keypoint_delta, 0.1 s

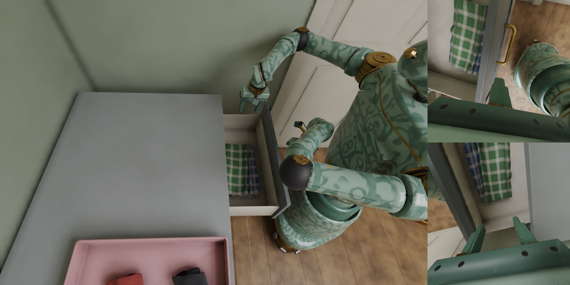R 198 727 657, -6 100 1, -100 -6 -3, 60. L 382 816 464, -18 98 -1, 98 18 3, 0. Base. Camera 1590, 5 84 54, 100 -6 0

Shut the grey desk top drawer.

R500500500 L501532500495499500495499500 B500500500
